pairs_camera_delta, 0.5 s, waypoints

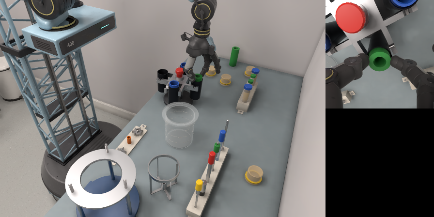R 147 -144 1070, 1 76 65, 77 -42 48, 34, tips 0 -29 176, 30 95 176, 0 27 178, -30 95 176. Base. Camera 746, 0 -76 -65

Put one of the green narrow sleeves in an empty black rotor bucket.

position x=+0 y=-10 z=-8 rotation rx=+0.0 ry=-0.4 rz=-0.4 grip=+5 thumb thumb_x=+0 thumb_y=-4 thumb_z=+0 index index_x=+0 index_y=+2 index_z=+0 middle middle_x=+0 middle_y=+3 middle_z=+0 ring ring_x=+0 ring_y=+0 ring_z=+0 | base forward=+0 left=+0 turn_left=+0.0
